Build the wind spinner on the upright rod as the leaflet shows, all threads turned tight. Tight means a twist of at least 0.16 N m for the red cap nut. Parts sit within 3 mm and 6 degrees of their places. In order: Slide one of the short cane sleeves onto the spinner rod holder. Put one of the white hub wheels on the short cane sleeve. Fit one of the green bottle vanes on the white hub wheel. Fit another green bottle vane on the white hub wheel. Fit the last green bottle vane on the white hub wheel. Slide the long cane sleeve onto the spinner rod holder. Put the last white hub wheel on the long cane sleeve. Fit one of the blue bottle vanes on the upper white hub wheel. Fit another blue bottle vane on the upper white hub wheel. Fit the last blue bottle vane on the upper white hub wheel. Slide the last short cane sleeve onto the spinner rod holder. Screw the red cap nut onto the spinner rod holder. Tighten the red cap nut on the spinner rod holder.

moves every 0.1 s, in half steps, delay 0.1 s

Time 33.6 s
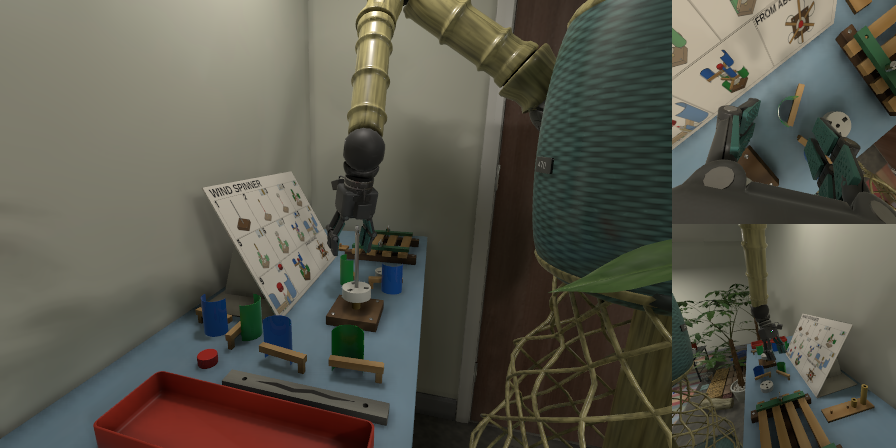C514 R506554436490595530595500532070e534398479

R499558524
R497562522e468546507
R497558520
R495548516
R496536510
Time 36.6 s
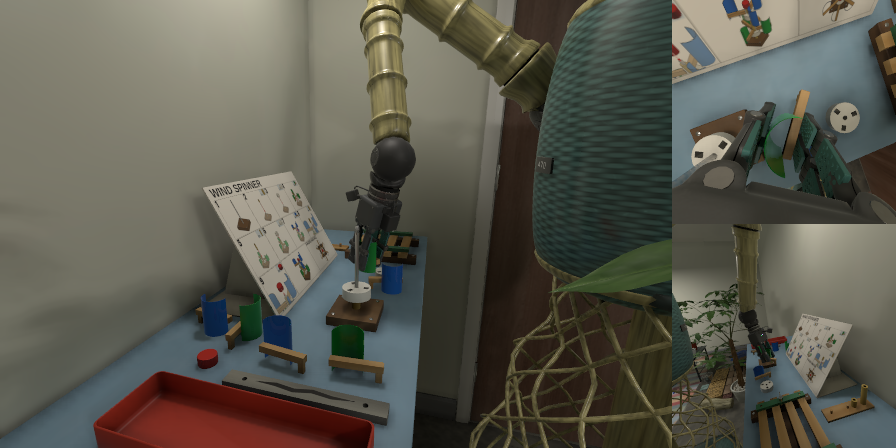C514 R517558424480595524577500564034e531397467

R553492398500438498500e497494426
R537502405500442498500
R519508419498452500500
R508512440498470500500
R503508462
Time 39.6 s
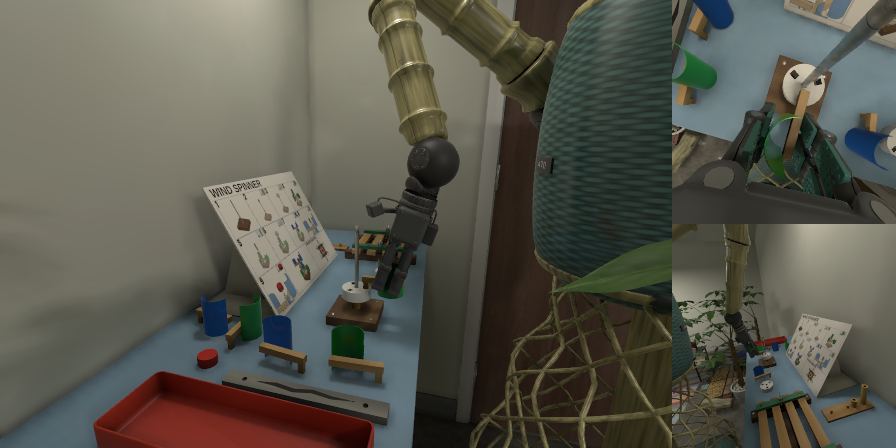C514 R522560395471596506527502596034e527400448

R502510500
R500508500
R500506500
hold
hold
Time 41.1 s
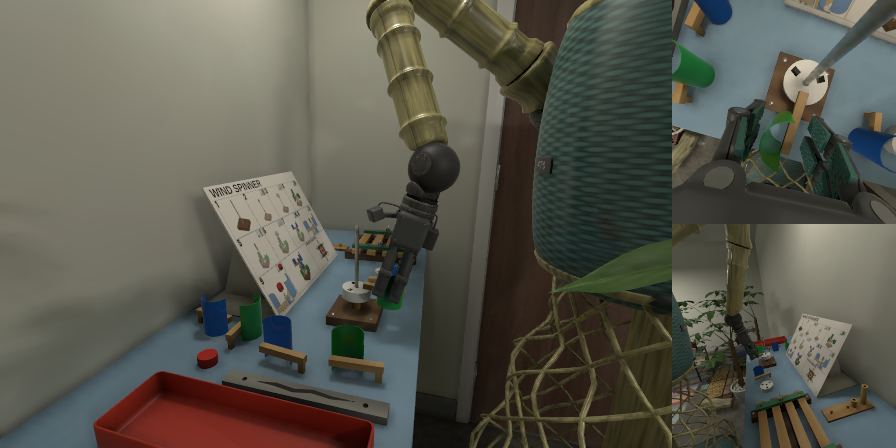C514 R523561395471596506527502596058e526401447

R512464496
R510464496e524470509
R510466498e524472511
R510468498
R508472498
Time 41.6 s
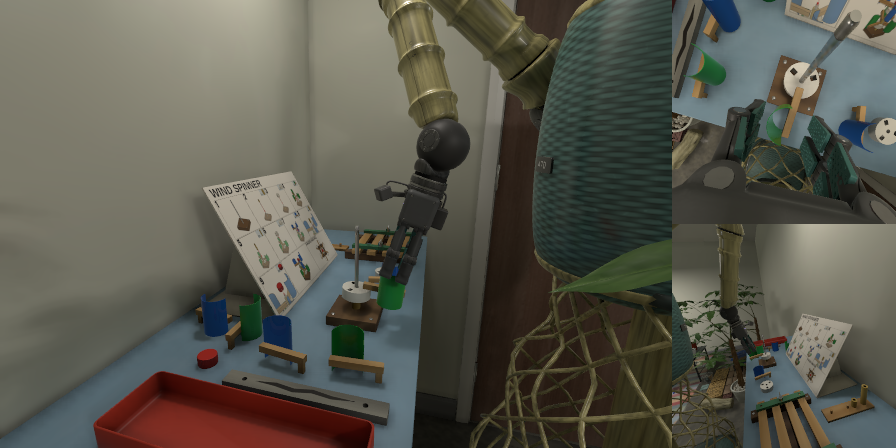C514 R526551394471596506527502596058e533393449

R504484498
hold
R500500500
hold
hold
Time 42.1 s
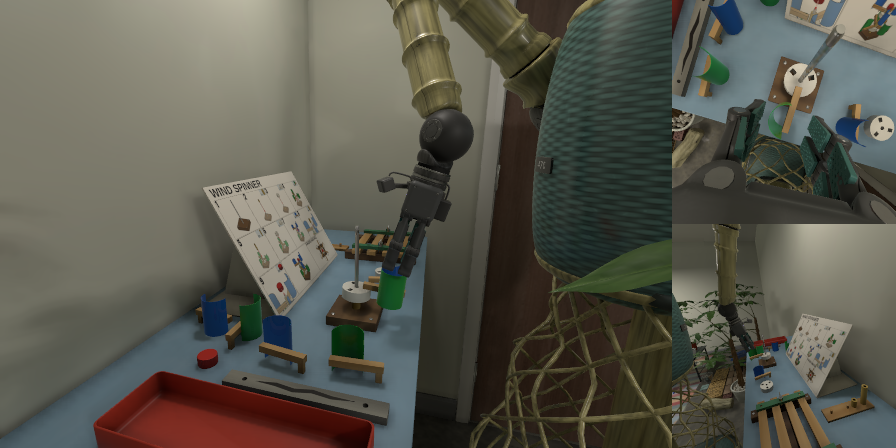C514 R527548394471596506527502596058e536389449

R498500500 B499500500
R492500500 B497500500
R488500502 B495500501
R486498502 B493500501
R482498499 B490500502
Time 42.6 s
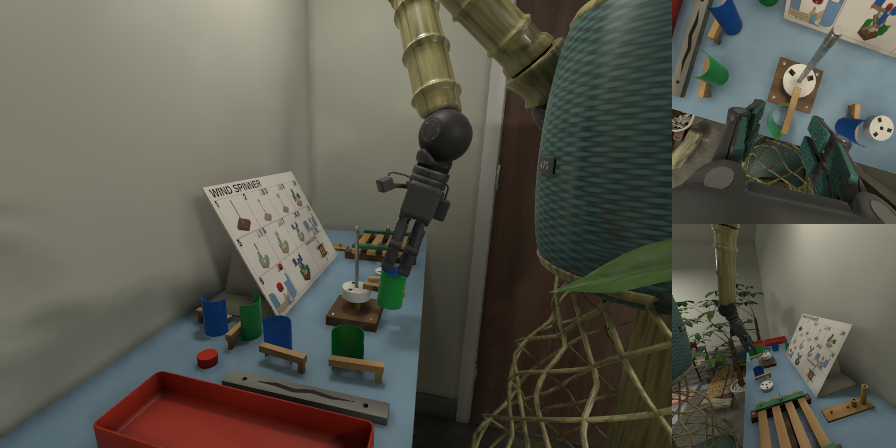C514 R527548394471596506527502596058e537389450

R478500501 B488500503
R476500501500498500500 B487500504
R472498501 B486500503
R472498503e498504512 B486500503
R472500505500500502500 B485500503
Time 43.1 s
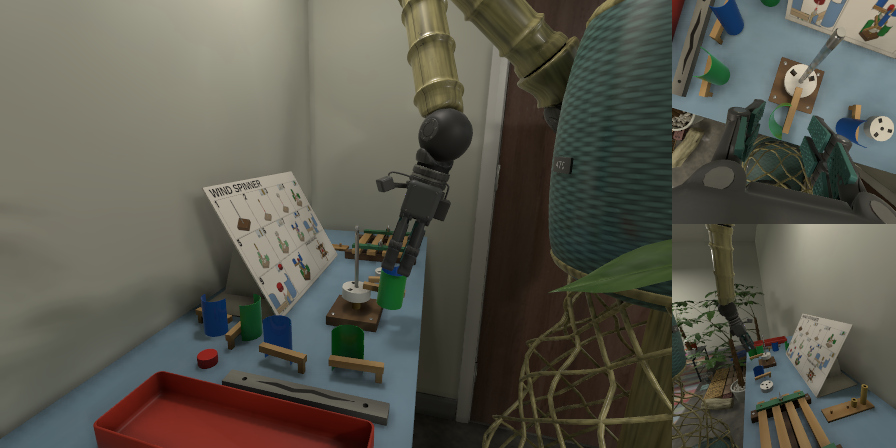C514 R527548394471596506527502596058e544389450

R470500505 B484500503
R470500503 B484500503
R472498503 B485500504
R472500503 B486500503
R474500503 B488500503
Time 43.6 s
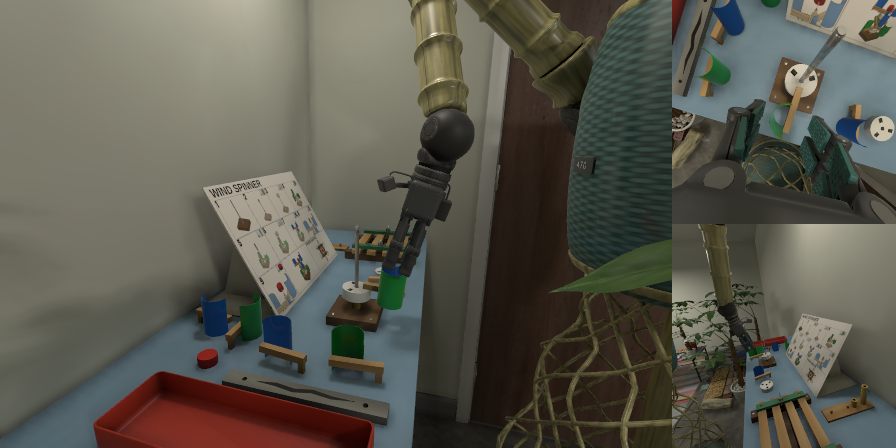C514 R527548394471595506526502596058e552390450

R478500505e496506512 B489500502
R482498505 B490500501
R486500506 B492500501
R490500504 B495500501
R494500502 B497500500
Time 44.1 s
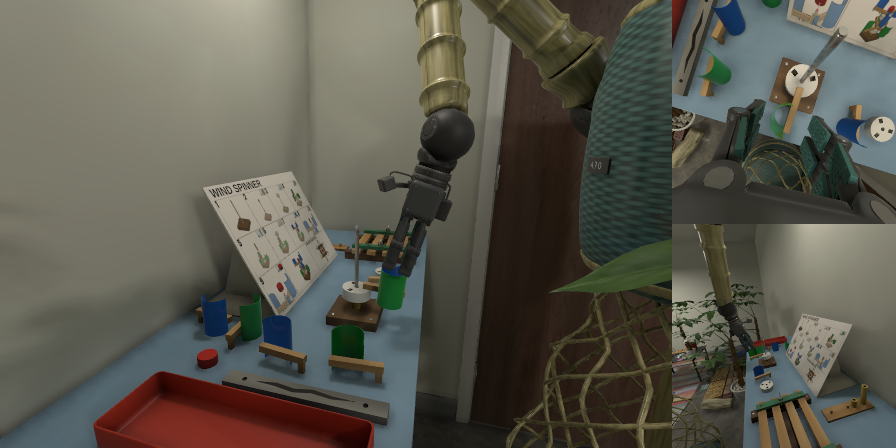C514 R527548394471595506526502597058e556391451

R496500500500502500500
R500500504
hold
R500498502
hold
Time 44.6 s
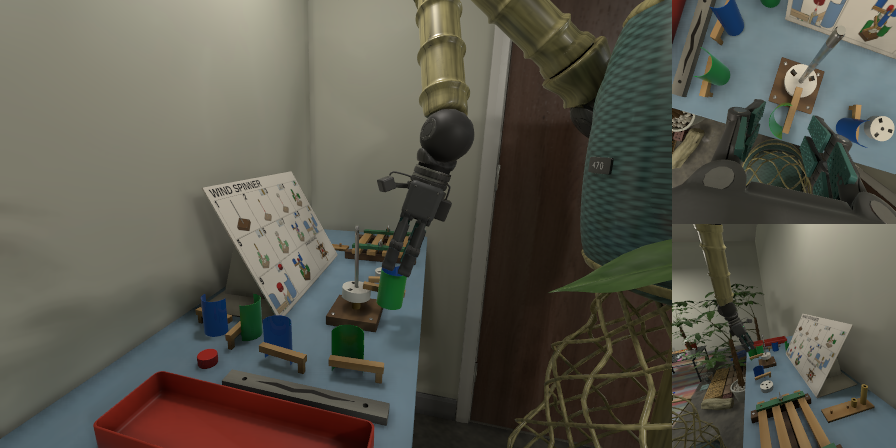C514 R527548394471596506527502596058e557391451

hold
R500500498
hold
R500500498
R500500496
R500500500e496504510
Re487520538
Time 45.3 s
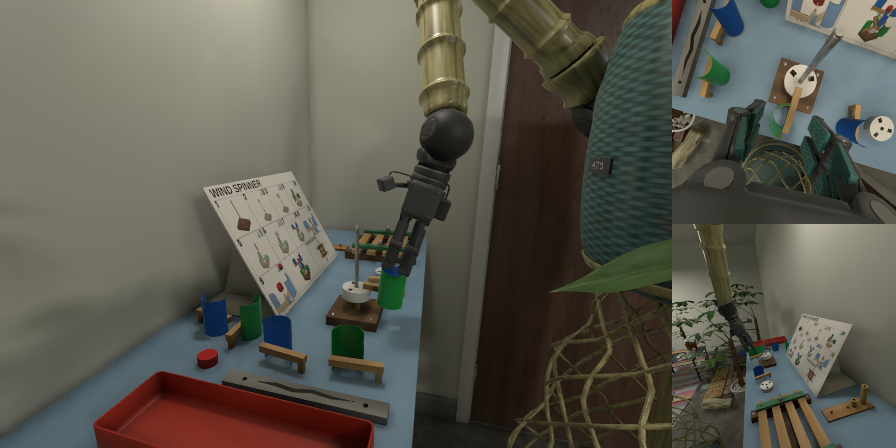C514 R527548394471595506527502596058e557390451

Re478536561
R500500502e476546569
Re476548567
Re476550565
R500500498e478552561
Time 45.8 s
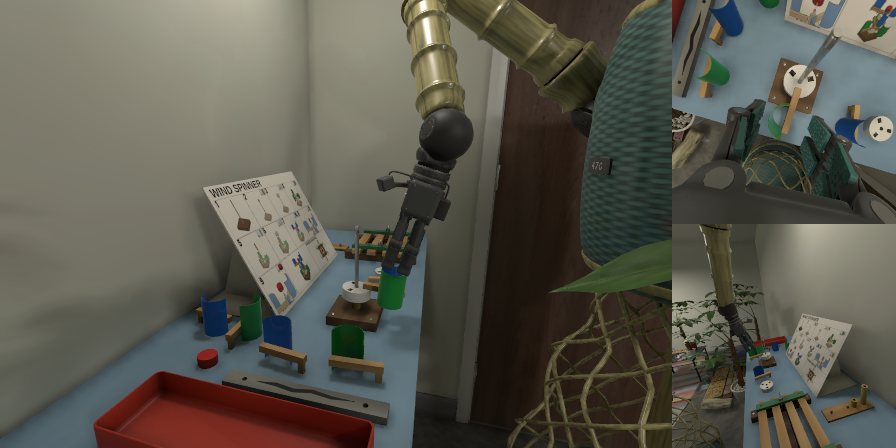C514 R527548394471596506527502596058e552400466

R498500500e480556559
Re482558557
Re482560555
Re484562551
Re486564550
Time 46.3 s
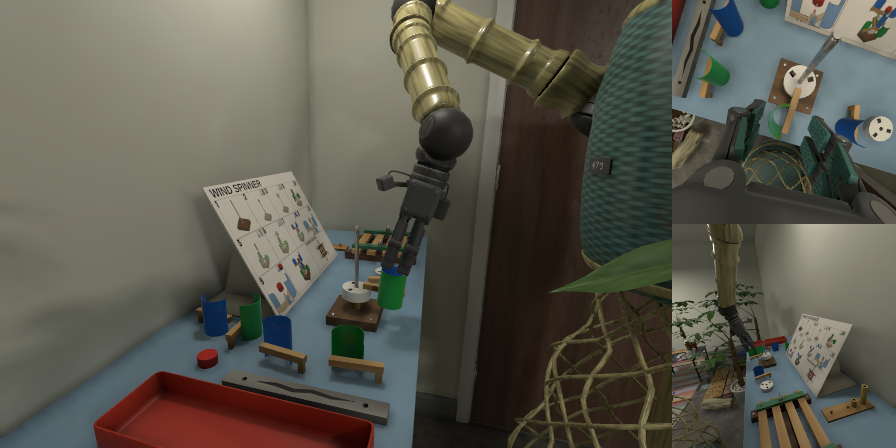C514 R527548394472596506527502596058e546415482

R498498500500502502500e489554540
R496494498500508500500e493526518
R492490492500514498500e496504496
R490486488500522498500e496494486
R486484488498534496500e495494482
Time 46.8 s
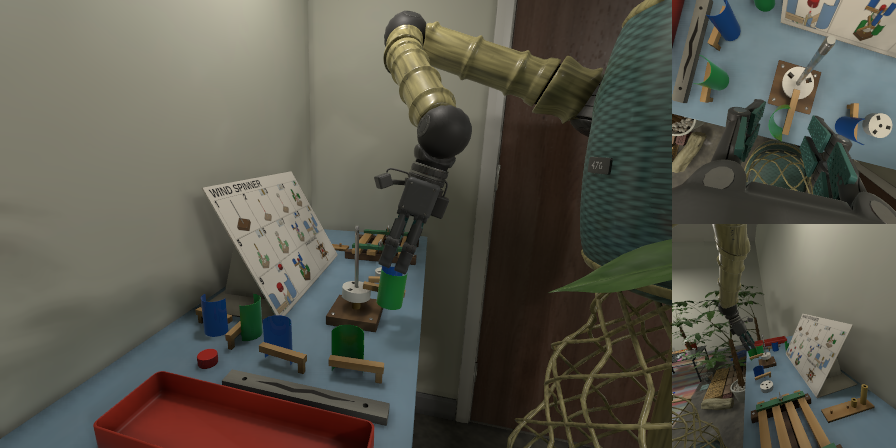C514 R526547394472596508532502595058e544426489

R480484489498546494500e491500480
R472486489496558492500e491502478
R464490487496568492500e487510478
R458492489494576490500e487514480
R454498490492584490500e486518486
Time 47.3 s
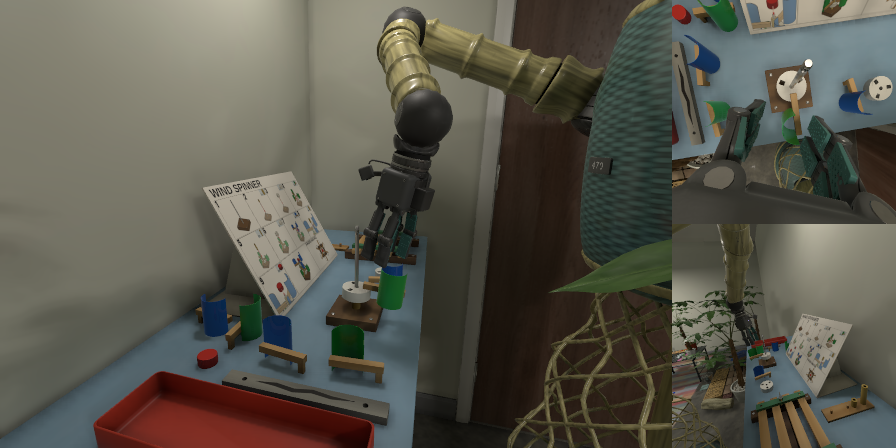C514 R520543390483597516572501570058e542426483

R452500494492588492500e488520492
R454500494490588494500e492518498
R454500492490588496500e494518502
R454502492490588498500e494518504
R452504492490588498500e496514506
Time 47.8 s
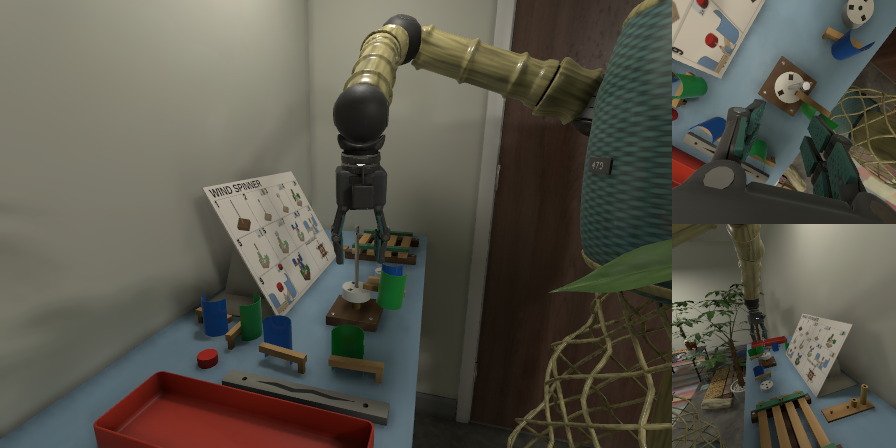C514 R507543388504599514600497494058e539431481

R450504494488588500500e500506506
R452504494490586502500e502502506
R452502492490588504500e502498504
R452504492492588506500e502492498
R452506494492588506500e502484490
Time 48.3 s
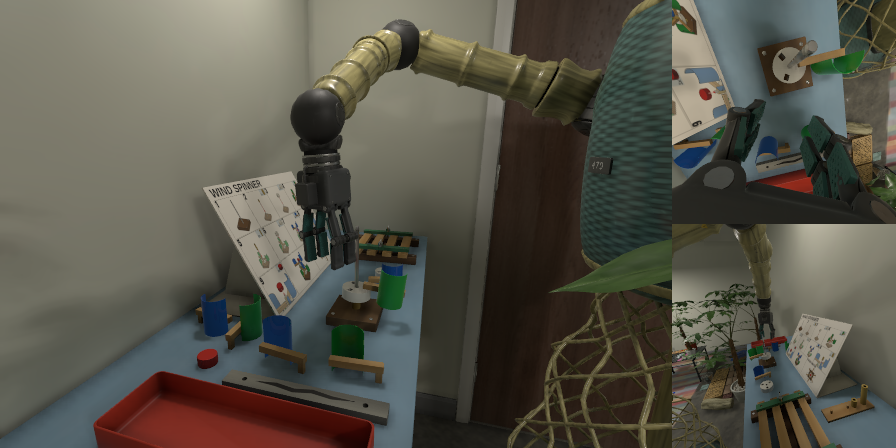C514 R494544386509600499562494422058e538433482

R452506492494586508500e503478482
R452504492496588508500e503472470
R454506492496588508500e501468458
R454508492498588510500e500464444
R452508492500588510500e500460432
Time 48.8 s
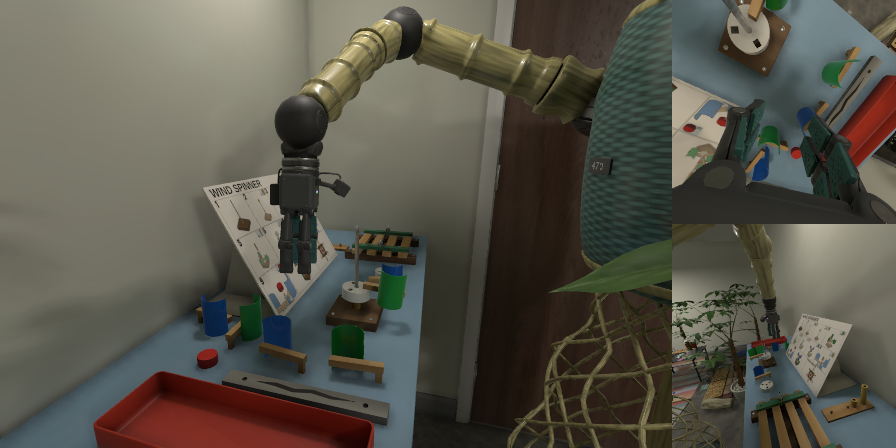C514 R481546385497600492484492402058e538427475

R458510491502588508500e499464418
R460510491504588508500e501466408
R466512493506586508500e501472402
R470512493506586506500e499484402
R474514493506584504500e497498412
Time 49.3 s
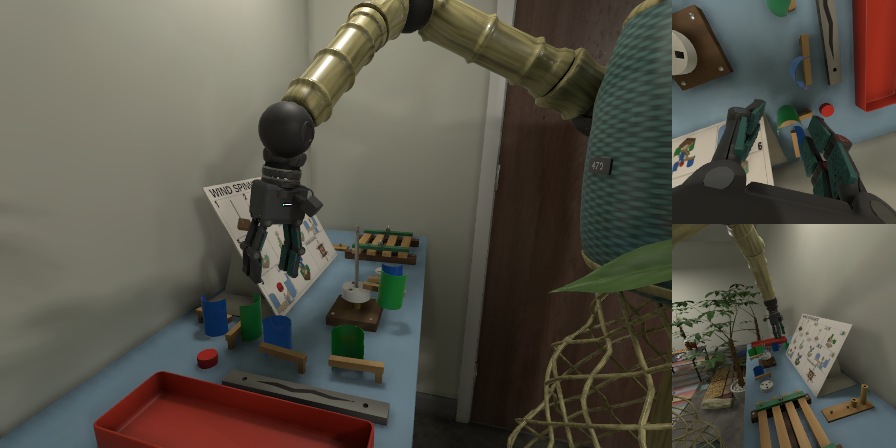C514 R469549383486599504417490446058e538418453

R476514493508576504508e492514430
R480512495508564502500
R484510495506554500500
R486508496504544500500
R488506496504532502500e495516472
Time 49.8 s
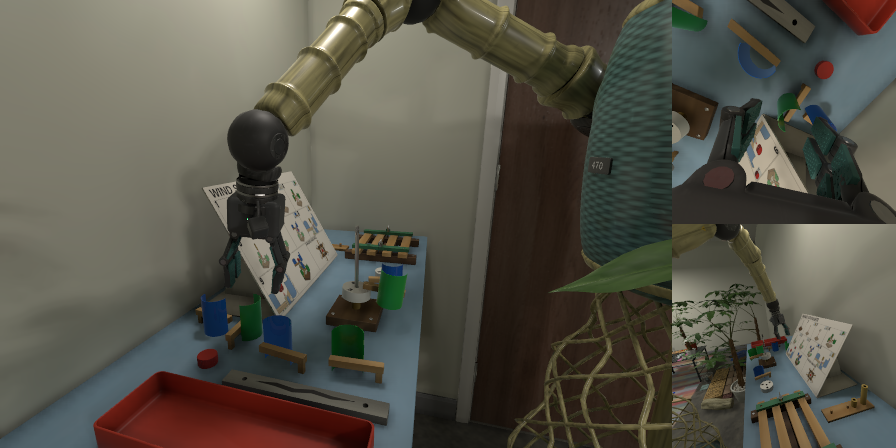C514 R463552382491598520401489509066e537421434

R492506500504520502500
R496504498502510500500
R498500498500504500500
hold
hold
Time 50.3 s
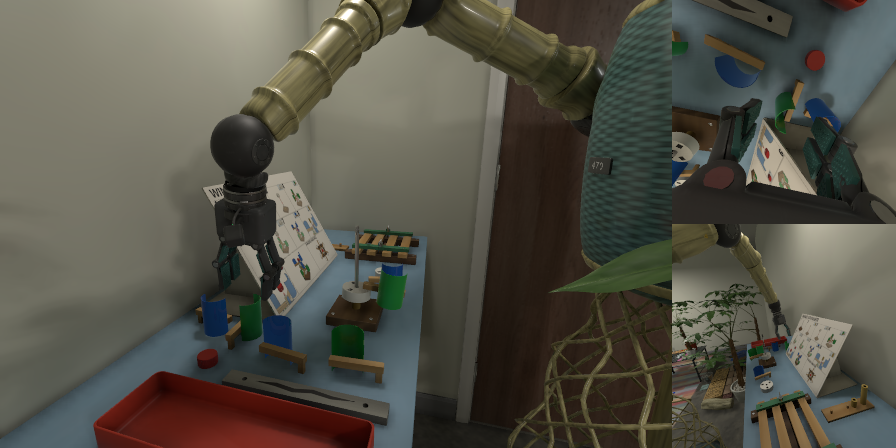C514 R461554381494597523404488526066e536424429

hold
hold
R498522508500500500480
R497546516
R497562518
R497564518e484540503
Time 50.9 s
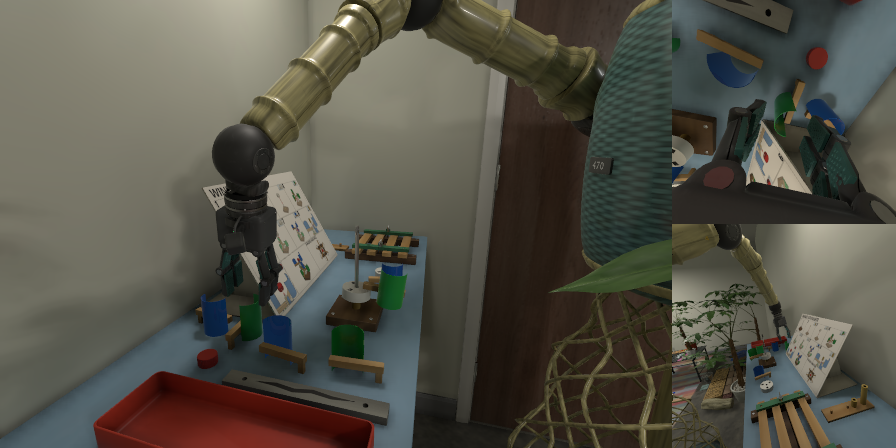C514 R460558382494597523404488526047e535427429

R498558514e484540505
R498550512e488534502
R498536510
R500524506
R500512502
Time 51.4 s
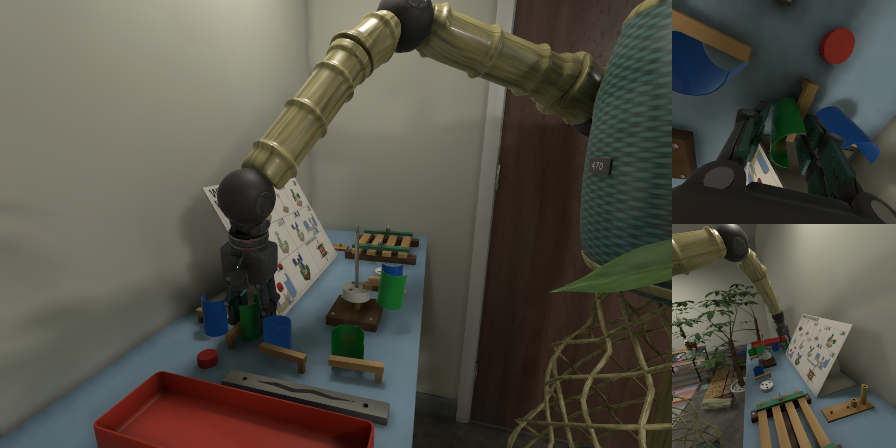C514 R459573386494597523404488526046e531436430

hold
hold
R500500500500500500486
hold
hold
